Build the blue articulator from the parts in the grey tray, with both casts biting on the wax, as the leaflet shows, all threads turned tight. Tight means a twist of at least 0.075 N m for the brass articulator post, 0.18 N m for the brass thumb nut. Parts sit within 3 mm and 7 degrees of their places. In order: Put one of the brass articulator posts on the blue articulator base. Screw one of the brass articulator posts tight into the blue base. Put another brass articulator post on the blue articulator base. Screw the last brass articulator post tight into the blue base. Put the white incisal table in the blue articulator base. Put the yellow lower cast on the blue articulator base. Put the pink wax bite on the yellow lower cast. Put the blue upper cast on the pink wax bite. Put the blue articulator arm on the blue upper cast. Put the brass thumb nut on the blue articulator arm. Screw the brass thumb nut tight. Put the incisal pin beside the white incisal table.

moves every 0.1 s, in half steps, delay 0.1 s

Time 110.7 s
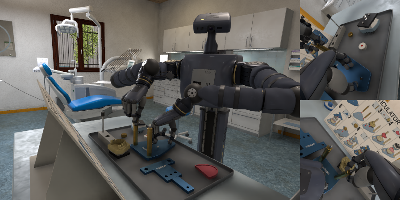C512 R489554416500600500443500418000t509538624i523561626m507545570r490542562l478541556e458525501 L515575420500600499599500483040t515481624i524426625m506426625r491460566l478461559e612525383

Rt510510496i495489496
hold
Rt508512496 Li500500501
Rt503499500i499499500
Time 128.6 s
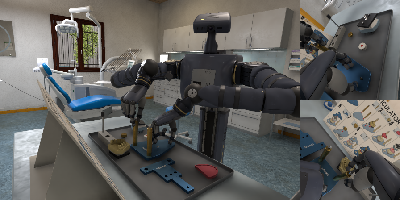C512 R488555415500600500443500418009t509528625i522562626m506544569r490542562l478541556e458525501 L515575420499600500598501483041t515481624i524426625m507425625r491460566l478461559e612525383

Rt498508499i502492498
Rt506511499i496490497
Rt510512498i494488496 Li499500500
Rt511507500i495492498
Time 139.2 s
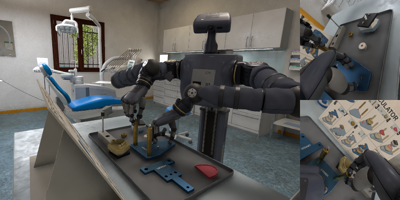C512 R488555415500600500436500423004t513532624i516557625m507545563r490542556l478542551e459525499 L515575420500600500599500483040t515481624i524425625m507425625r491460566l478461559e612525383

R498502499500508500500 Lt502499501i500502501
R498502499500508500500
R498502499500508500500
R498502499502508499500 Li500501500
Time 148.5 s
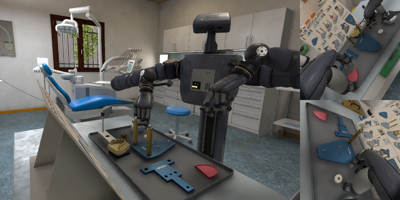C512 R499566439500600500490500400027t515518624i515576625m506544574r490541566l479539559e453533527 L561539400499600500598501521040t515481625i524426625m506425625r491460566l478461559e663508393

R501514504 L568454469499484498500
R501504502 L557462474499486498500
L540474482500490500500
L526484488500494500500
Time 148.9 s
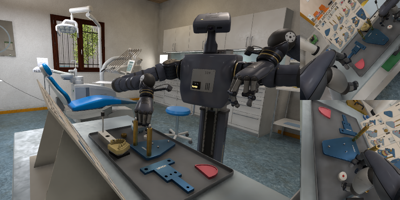C512 R500571440500600500493500400027t515518624i515576625m506544574r490541566l479539559e454535529 L577528394500600499594500533040t515481625i524426625m506425625r491460566l478461559e675507402

L511492495
hold
L500500500
L500500500
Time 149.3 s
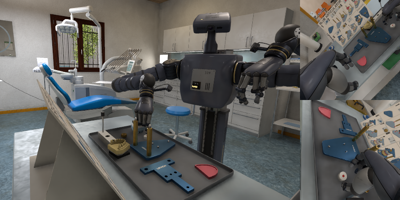C512 R500571440500600500493500400027t515518624i515576625m506544574r490541566l479539559e454535529 L580526393500600500594500535040t515481625i524426625m506425625r491460566l478461559e678507405

hold
R500502500
R498506501
R498512501
R498518501
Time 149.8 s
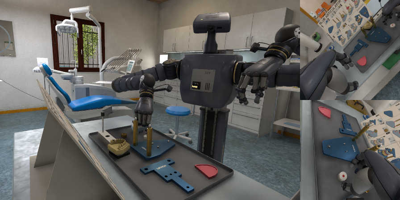C512 R499572440500600500493500400027t515518624i515576625m506544574r490541566l479539559e454536530 L580526392500600499594500535040t515481625i524426625m506425625r491460566l478461559e678507405

R500522500
R500522500
R500518500
R500514500
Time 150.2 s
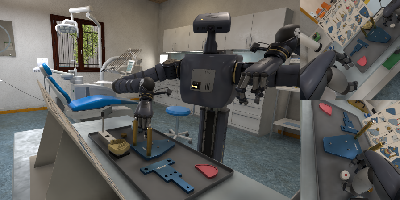C512 R499576440500600500493500400027t515518624i515576625m506544574r490541566l479539559e455538530 L580526392500600499594500535040t515481625i524426625m506425625r491460566l478461559e678507405

R500510500
R500506500
hold
hold
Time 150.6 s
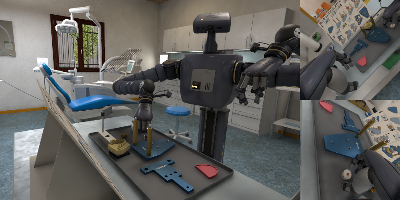C512 R499578440500600500493500400027t515518624i515576625m506544574r490541566l479539559e455539531 L580526392500600499594500535040t515481625i524426625m506425625r491460566l478461559e678507405

Rt500504500i500497500
Ri500496500
Rt500504500
Rt500503500i500496500
Rt500503500
Ri500496500
Rt500503500i500497500
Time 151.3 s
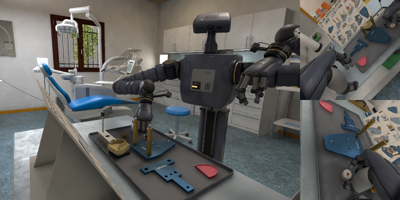C512 R499578440500600500493500400018t516524624i515570625m506544574r490541566l479539559e455539531 L580526392500600499594500535040t515481625i524426625m506425625r491460566l478461559e678507405

Ri499497500
Rt499503500i499497500
Rt499503500i500496500
Ri500496500
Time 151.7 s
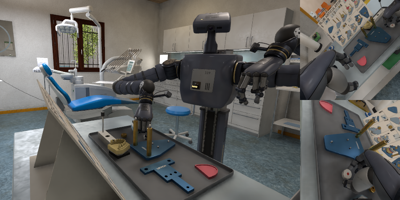C512 R499578440500600500493500400014t515526624i515567625m506544574r490541566l479539559e455539531 L580526392500600499594500535040t515481625i524426625m506425625r491460566l478461559e678507405

hold
Rt501507498i501492498m500500498r500500498l500500498
Rt502513497i502488496m500500497r500500497l501500497
Ri502487496m500500497
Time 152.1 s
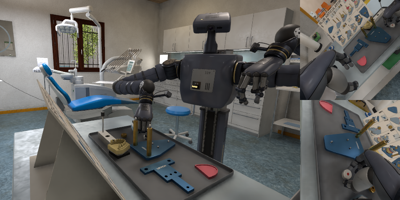C512 R499578440500600500493500400012t515527624i515565625m507544572r490541564l479539558e455539531 L580526392500600499594500535040t515481625i524426625m506425625r491460566l478461559e678507405

Rt501514496i502487496m500500497r500500497l501501497
Rm500500497r500500497
Rm500500497l500500498
Rm500500497r500500497l500500498
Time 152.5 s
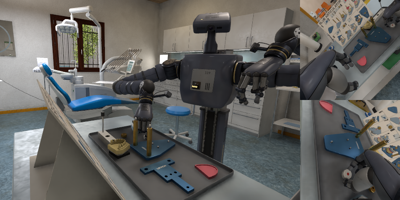C512 R499578440500600500493500400012t515528624i515565625m507544568r490541560l479540554e455539531 L580526392500600499594500535040t515481625i524426625m506425625r491460566l478461559e678507405

hold
R500496500t502514497m500500497r500501497l500501498
R500490500e495488497
R502480499499500498500m500500497l500501498
R505474496r499501499
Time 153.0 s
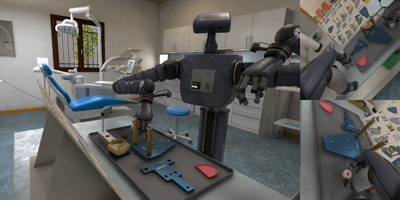C512 R499576440500600500493500400012t515528624i515565625m507544565r491541557l479541552e454537530 L580526392500600499594500535040t515481625i524426625m506425625r491460566l478461559e678507404

R519470486
R534472475m500501499r499501499
R552478459
R567484451
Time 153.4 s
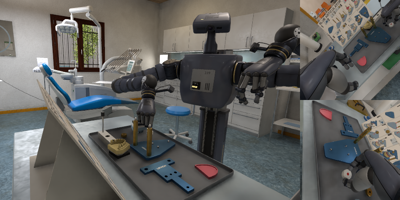C512 R505570436501600500493500400012t515528624i515565625m507545563r490542556l478541551e456537520 L580526393500600499594500535040t515481625i524426625m506425625r491460566l478461559e678507404

R569488450
R560490457
R543494470
R526496482
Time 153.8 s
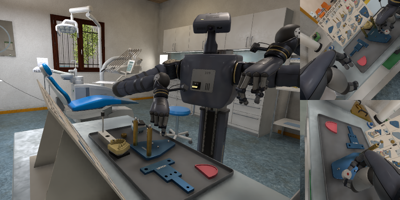C512 R519568426501600500493500400012t516528624i515565625m507545563r490542556l478541551e462539503 L580526392500600499594500535040t515481625i524426625m506425625r491460566l478461559e678507404

R512498490
R503498497500500500500
hold
hold
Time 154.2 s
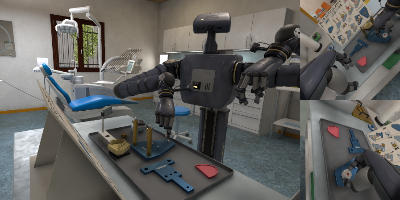C512 R521568424500600500493500400012t516528624i515565625m507545563r490542556l478541551e463539500 L580526392500600499594500535040t515481625i524426625m506425625r491460566l478461559e678507404

R500502500
R500506500
R500510500e500496500
R500512500
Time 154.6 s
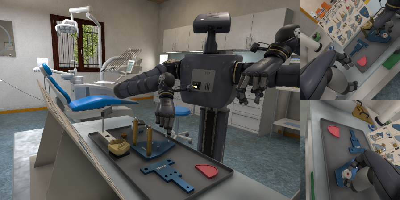C512 R521569424501600500493500400012t516528624i515565625m507545563r490542556l478541551e463539501 L580526392500600499594500535040t515481625i524426625m506425625r491460566l478461559e678507404

R500514500
R500518500
R499518498
R500518500
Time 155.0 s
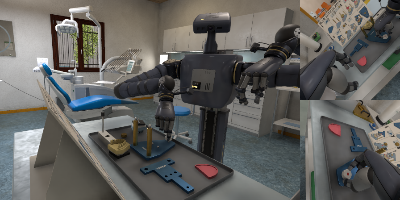C512 R521572424500600500493500400012t516528624i515565625m507545563r490542556l478541551e463540501 L580526392500600499594500535040t515481625i524426625m506425625r491460566l478461559e678507405

R500514500
R500512500
R500508500
hold
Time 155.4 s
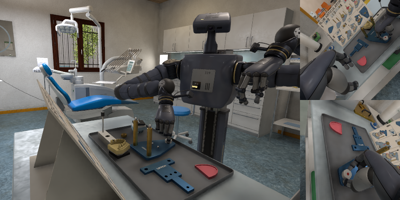C512 R521575424501600500493500400012t516528624i515565625m507545563r490542556l478541551e463542502 L580526393500600499594500535040t515481625i524426625m506425625r491460566l478461559e678507405

R500504500501500502500
hold
hold
R500500500
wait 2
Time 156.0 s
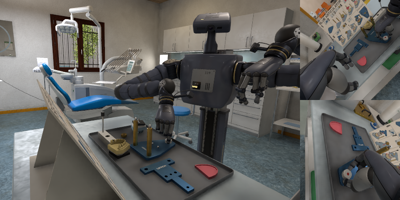C512 R521575424500600500493500400012t516528624i515565625m507545563r490542556l478541551e463541502 L580526392500600499594500535040t515481625i524426625m506425625r491460566l478461559e678507405

hold
R500500500
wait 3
Rt501510497i501492498
Rt500503499i500498499
Rt500499500i500501500
Rt500498500i500502500
Rt500497500i500503500
Rt500495500i500504500m500500501r500500501
Rt500494500i500506500m500499505r500498503l501498503
Rt500496500m500498507r500498506l500498505
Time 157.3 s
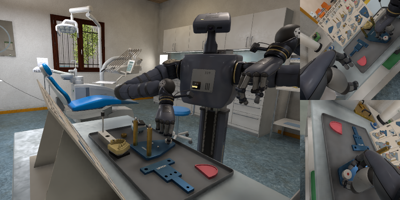C512 R521575424500600500493500400019t515523624i515569625m507545563r490542557l478541551e463541502 L580526392500600499594500535040t515481625i524426625m506425625r491460566l478461559e678507404

Rm500498508r500499504
Rm499500506r500500503
Rr500500502l501500502
R500498500m500501502l501500502
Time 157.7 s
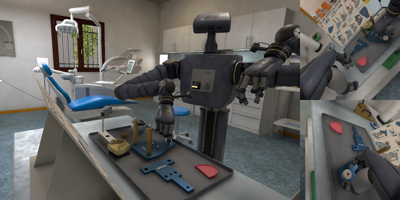C512 R521575424500600500493500400023t515520624i515573625m506543572r490540562l478539556e463541502 L580526392500600499594500535040t515481625i524426625m506425625r491460566l478461559e678507404

R498492501r500500502
R498480501m500500501r500500502l500500502
R496468499500496500500r500500502
R486452494500488500500r500500502l500500502
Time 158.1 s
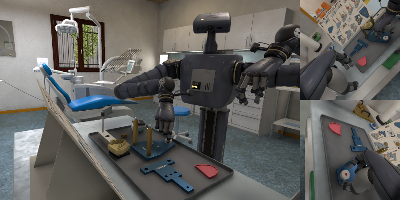C512 R520571424500600500494500400024t515520624i515574625m506544574r490540565l478539559e463539501 L580526392500600499594500535040t515481625i524426625m506425625r491460566l478461559e678507404

R476436490500480500500
R464424486500472500500
R457416482500466500500
R450418480499462498500
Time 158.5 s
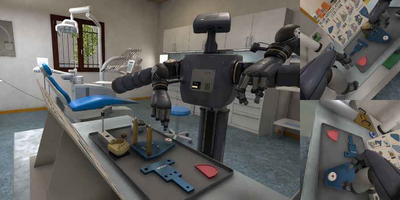C512 R513555420499600500514500401024t515520624i515574625m506544574r490540566l478539560e459530502 L580526392500600499594500535040t515481625i524426625m506425625r491460566l478461559e678507405

R443428477499458498500
R436448473502454499500
R428466469500450500500
R423490467500446500500
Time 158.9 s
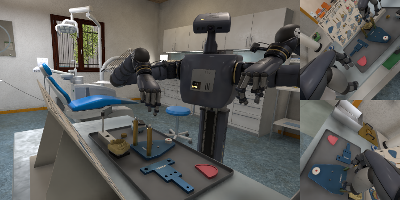C512 R500543415500600500546500411024t515520624i515574625m506544574r490540566l478539560e457523503 L580526393500600499594500535040t515481625i524426625m506425625r491460566l478461559e678507405

R421512465500444500500
R421532467498444501500
R426546470498448501500
R436552473501454502500
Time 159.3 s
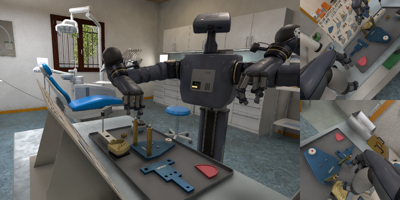C512 R483548407501600500578500437024t515520624i515574625m506544574r490540566l478539560e461524495 L580526392500600499594500535040t515481625i524426625m506425625r491460566l478461559e678507405

R447548478501462502500
R464536486499474502500
R479524492499484502500
R489510497
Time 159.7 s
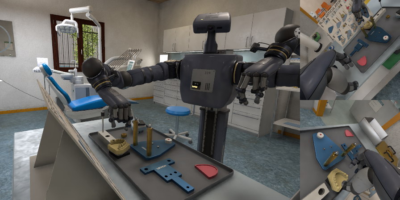C512 R474557404500600500589500455024t515520624i515574625m506544574r490540566l478539560e466524486 L580526392500600499594500535040t515481625i524426625m506425625r491460566l478461559e678507404

hold
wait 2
Rt500499501i500502501m500500502
Rt500491502i501509502m499501513
Rt500480501i504522501m498516536
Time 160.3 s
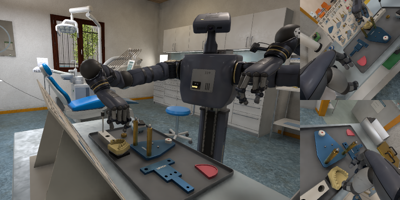C512 R474557404500600500590500456025t515519625i515575626m506543575r490540566l478539560e467523486 L580526392500600499594500535040t515481625i524426625m506425625r491460566l478461559e678507404

Rt500475499i505523500m498547547
Rt500477497i507521498m499559536
Ri505512497m502541514
Rm502522501
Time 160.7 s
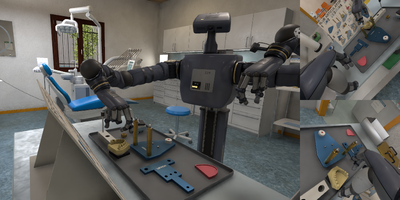C512 R474557404500600500590500456082t515495625i520600626m504583624r490540566l478539560e467523486 L580526392500600499594500535040t515481625i524426625m506425625r491460566l478461559e678507404

Rm502509499
hold
Ri501504499
hold
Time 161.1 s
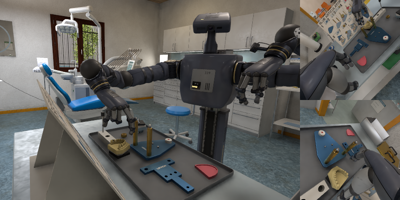C512 R474557404500600500590500456096t515488623i523602626m506606625r490540566l478539560e467523486 L580526392500600499594500535040t515481625i524426625m506425625r491460566l478461559e678507404

hold
hold
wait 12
R500504500499500498500t500509502i500491501m500491501
R500508500i500489501m500488501
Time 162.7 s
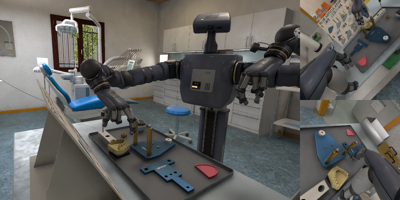C512 R474557404500600500590500456096t515488623i524605625m506606625r490540566l478539560e467524486 L580526392500600499594500535040t515481625i524426625m506425625r491460566l478461559e678507404

R500514500500498500500t500508501i500495500m500495500
R500522500t500504500i500498500m500496500
R500530500t500501500i500501500m500501500
R500534500t500504501i500496500m500496500r500500499l501500499
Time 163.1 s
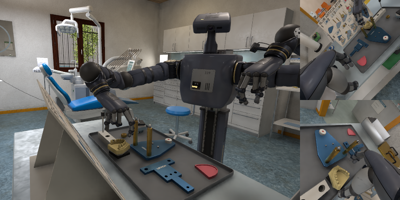C512 R474561404500600500590500457083t515498625i524596626m506597626r490540566l478539560e467526486 L580526392500600499594500535040t515481625i524426625m506425625r491460566l478461559e678507404

R500536500t500501500i500499500m500498500r501500500l501500500
R501538502t500506501i500498501m500497500r500500499l500500499
R500534500t500514501i500495501m500494500r500500497l500500498
R500530500t500499500i500499500m500499500r499500500l500500501
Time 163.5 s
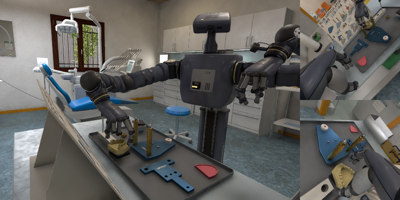C512 R474568404500600500590500457079t515500625i524594626m506594626r490540566l479539559e468529486 L580526392500600499594500535040t515481625i524426625m506425625r491460566l478461559e678507404

R500524500t500503500i500497500m500497500r500500499l500500499e499502502
R500516500t500491498i500504499m500503500r500500502l500500501e499500502
R498508501
R501506502t500495499
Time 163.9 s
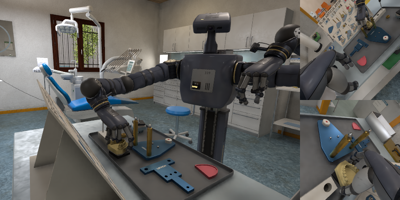C512 R474573404500600500590500457075t515503625i524592626m506592626r490540565l478539559e468531487 L580526392500600499594500535040t515481625i524426625m506425625r491460566l478461559e678507404

R500502500
hold
hold
Rt500504500i500496500m500496500
Rm500495500
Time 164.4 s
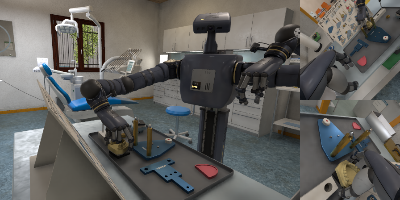C512 R474574404500600500590500457079t515500625i524594626m506593626r490540566l478539559e468531487 L580526392500600499594500535040t515481625i524426625m506425625r491460566l478461559e678507404

Rt500504500i500496500
Rt500504500i500496500m500495500
Rt500504500i500495500m500495500
Rt500504500m500495500
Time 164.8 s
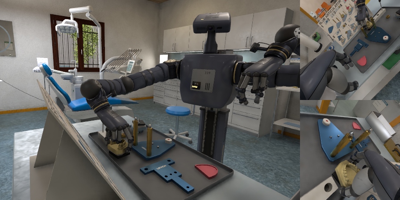C512 R474574404500600500590500457069t515505624i524589625m506588626r490540566l478539559e468531487 L580526392500600499594500535040t515481625i524426625m506425625r491460566l478461559e678507404

Rt500504500i500495500m500499500
Rt500499500i500495500
Rt500504500i500499500m500497499
Rt500513500i500495500m500493499r500500498l501500498
Rt501522498i499492499m500490498r500500497
Rt501523498i499490499m500489498l501501497
Rt501523497i499489499m500488498r500500497
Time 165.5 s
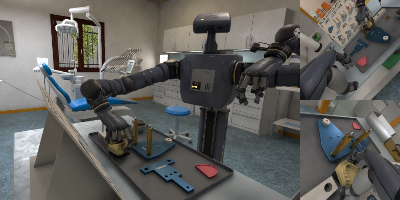C512 R474574404500600500590500457063t515508624i524585625m506585625r490540564l479539558e468531487 L580526392500600499594500535040t515481625i524426625m506425625r491460566l478461559e678507404

Rr500500497l501500498
Rl500500498
Rt501523498r500500497l500500498
hold
Rr500501497l500501498
R500494500
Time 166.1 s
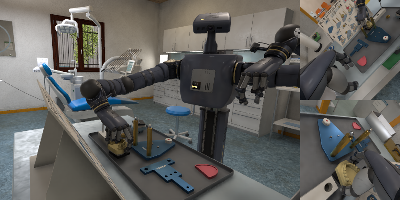C512 R474574404500600500590500457062t515508624i524585625m507585625r490540559l479540554e468531487 L580526392500600499594500535040t515481625i524426625m506425625r491460566l478461559e678507404

R500488500500498500500
R501474502m499488498r500501498l500501498
R501462502
R500442500
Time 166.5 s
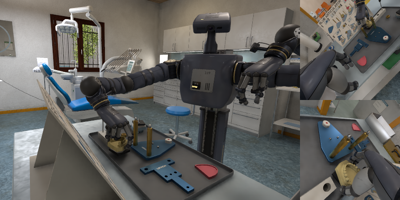C512 R474570404500600500590500457062t515508624i524585625m506585625r490541557l478541552e468530486 L580526392500600500594500535040t515481625i524426625m506425625r491460566l478461559e678507404

R500426500r499502499
R500408500500502500500
R502398501
R505396503500502500500
